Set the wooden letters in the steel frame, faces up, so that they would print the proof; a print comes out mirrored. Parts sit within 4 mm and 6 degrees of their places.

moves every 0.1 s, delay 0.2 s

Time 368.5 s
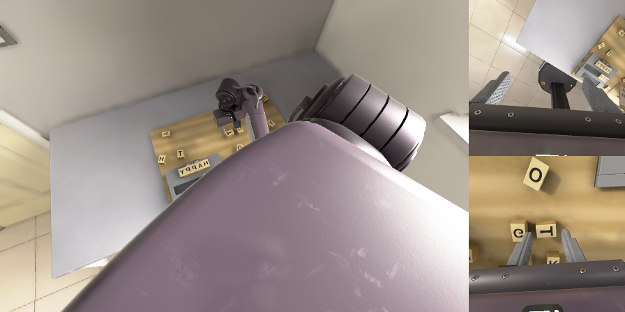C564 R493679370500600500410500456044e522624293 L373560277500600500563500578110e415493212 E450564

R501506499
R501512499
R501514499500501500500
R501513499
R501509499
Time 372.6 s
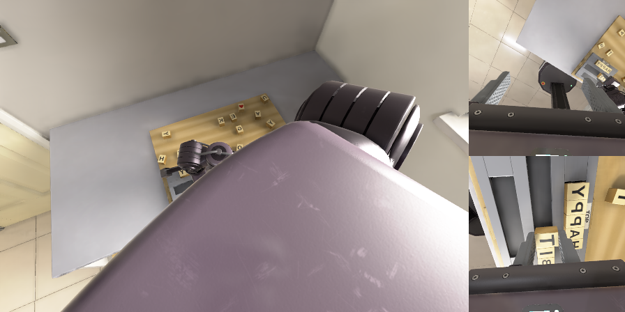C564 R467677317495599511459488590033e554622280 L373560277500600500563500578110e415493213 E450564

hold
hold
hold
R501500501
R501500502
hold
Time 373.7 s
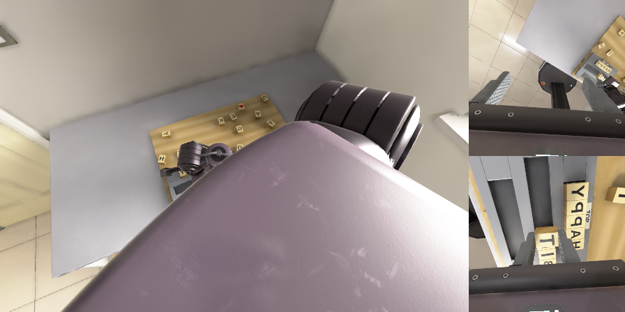C564 R467678317495599512460487591033e555622281 L373560277500600500563500578110e415493213 E450564

R502509500
R502507499
R502505498
R502504499497500499500
R501503500494500497500
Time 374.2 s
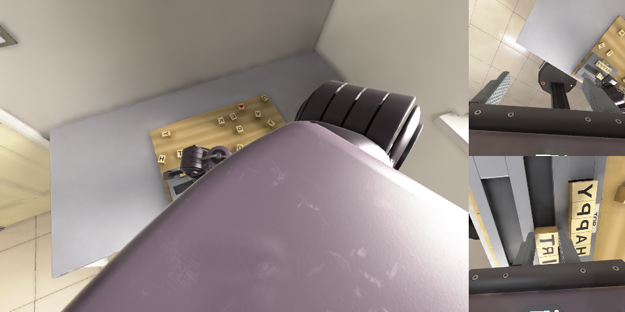C564 R467683317495599511460488591033e556621283 L373560277500600500563500578110e415493213 E450564

R501504501493500496500
R501504501493500497500
R501502500
hold
R501500500500500500500
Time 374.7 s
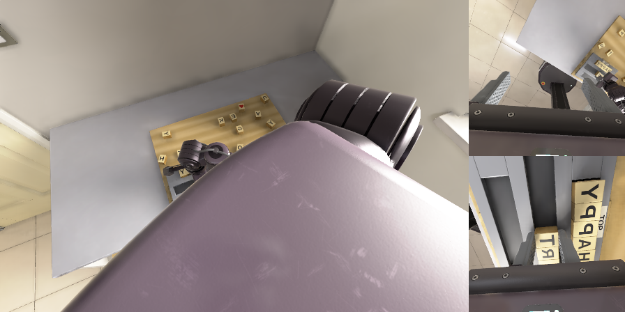C564 R468685317500600500460500592033e547623275 L373560277500600500563500578110e415493213 E450564

hold
hold
R501500500500500500513
hold
hold
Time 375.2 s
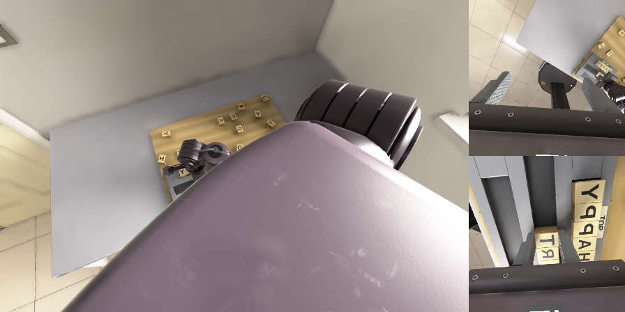C564 R467685317500600500460500592033e546623274 L373560277500600500563500578110e415493213 E450564

hold
R501498499
R501487499
R499477500
R491480504500503500500
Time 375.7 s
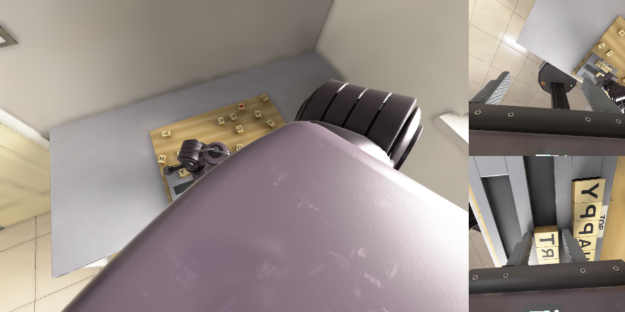C564 R468685317500600500460500592046e546623274 L373560277500600500563500578110e415493213 E450564

R481488509500507500500
R467495517500511500500
R456498523500515500500
R452499525500516500500
R452499525500516500500
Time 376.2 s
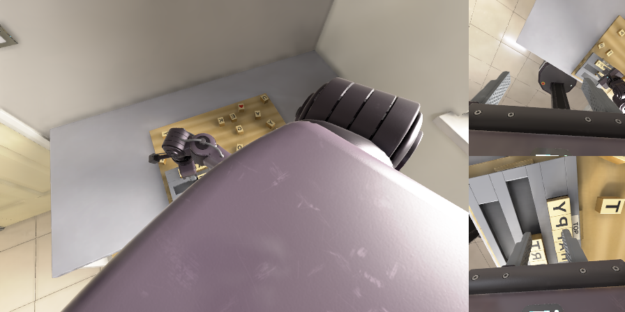C564 R456678323500600500472500596046e536625277 L373560277500600500563500578110e414493213 E450564

R452499525500517500500
R455499522501516501500
R465501517501512501500
R478504512500508501500
R490503506
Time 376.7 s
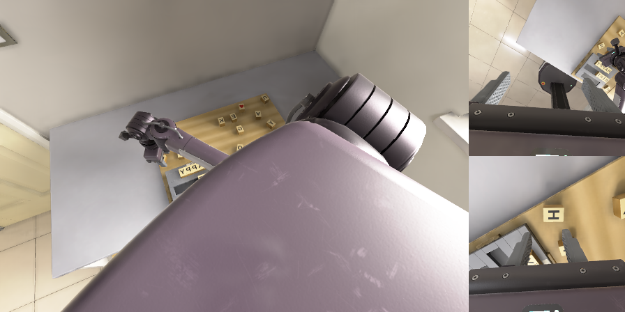C564 R430678336500600500503500600046e513622293 L373560277500600500563500578110e415493212 E450564

hold
R501499499501500500500
hold
hold
R501507500
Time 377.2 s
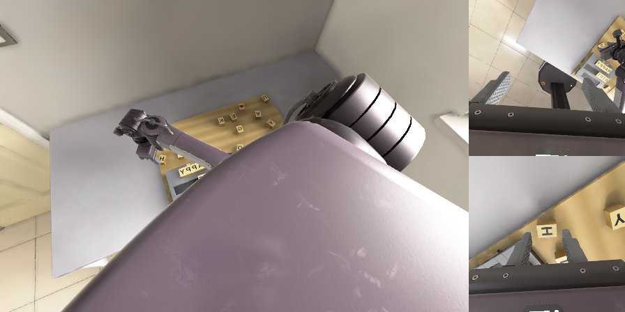C564 R426679338500600500508500600046e506620297 L374560277500600500563500578110e415493212 E450564

R501513500
R501514500
R501513500
R502509500
R501505500
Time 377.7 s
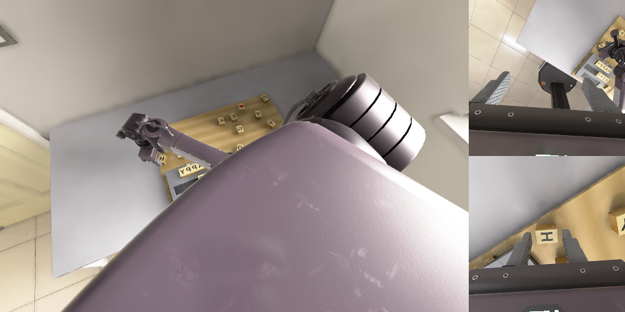C564 R426684338500600500508500600046e506620297 L374560277500600500563500578110e415493212 E450564

hold
hold
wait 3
R502499499
hold
hold
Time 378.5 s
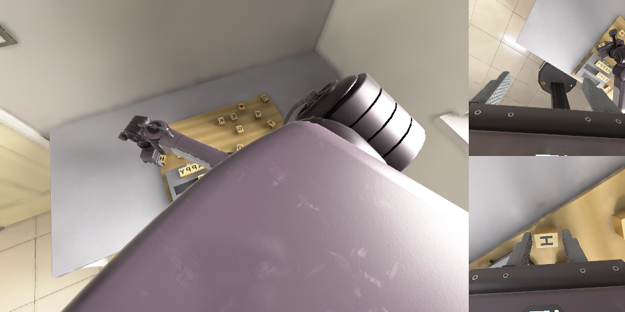C564 R426687339500600500508500600046e506619298 L374560277500600500563500578110e415493212 E450564

hold
R501499499500500500474
hold
hold
hold
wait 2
